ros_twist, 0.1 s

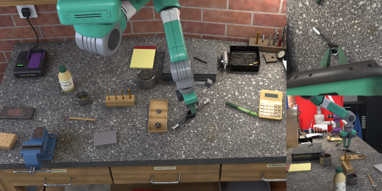R 307 43 45, 18 5 -98, 22 -97 -1, 24. Base. Camera 248 -1108 1372, -8 68 -73, 100 3 -8

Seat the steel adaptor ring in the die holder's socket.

twist: {linear: {x: -0.013, y: -0.005, z: -0.022}, angular: {x: 0.07, y: -0.25, z: 0.01}}
gripper: {position: 0.007}
cmd_vel: {linear: {x: 0.000, y: 0.000}, angular: {z: 0.00}}
